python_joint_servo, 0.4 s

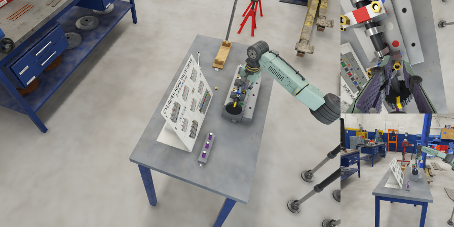R joints -70 114 82 83 -113 -100 78, 717 229 183, 0 0 -100, -100 7 0, 21. Torso joints 602. Base. Camera 499 1117 1107, 38 -47 -80, -80 -60 -3
arm.servo_j([-1.224, 1.990, 1.433, 1.442, -1.972, -1.751, 1.354])
arm.gripper.move(0.021)
torso.move(0.602)
base.move(0.000, 0.000, 0.000)

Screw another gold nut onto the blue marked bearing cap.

arm.servo_j([-1.235, 2.011, 1.450, 1.453, -1.998, -1.729, 0.420])
